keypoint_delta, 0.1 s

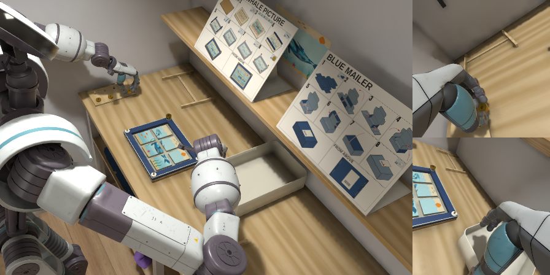R 87 1207 1118, -1 100 0, 41 0 91, 110, tips 22 -7 153, 34 123 155, 9 123 155. L -311 1287 1700, 0 100 0, -81 0 -58, 16, tips 21 -40 152, 33 -77 154, 9 -76 154. Base. Camera 1342, 4 68 73, 100 -5 0

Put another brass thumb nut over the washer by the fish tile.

R500500500503499504499499496t500500500i500500500m500500500 L541494454510500513490500488t501492498i500505499m500503499 B500500500
